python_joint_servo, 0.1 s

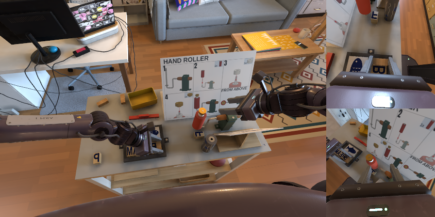R joints 107 106 -119 130 -42 1 -109, 421 -290 215, 51 44 -74, 64 -77 -1, 54. L joints 74 36 -117 105 -22 -3 -121, 372 -28 44, 0 -62 -78, -100 0 0, 44. Torso joints 844. Base. Head -8 56. Camera 125 -12 693, 55 -8 -83, -14 -99 0
right.servo_j([1.863, 1.846, -2.084, 2.272, -0.739, 0.024, -1.901])
right.gripper.move(0.054)
left.servo_j([1.294, 0.624, -2.047, 1.839, -0.390, -0.056, -2.120])
left.gripper.move(0.044)
torso.move(0.844)
base.move(0.000, 0.000, 0.000)
head.move(-0.140, 0.976)

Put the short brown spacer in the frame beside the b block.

left.servo_j([1.282, 0.615, -2.050, 1.824, -0.381, -0.056, -2.128])
left.gripper.move(0.034)
